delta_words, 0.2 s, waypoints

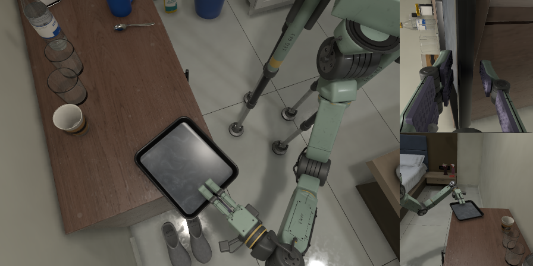R 65 691 80, -66 28 69, 20 96 -20, 34. Camera 694, 5 94 34, 100 -6 0

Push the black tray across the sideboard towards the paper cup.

R right 20 up 12 near 20 tipaway 0
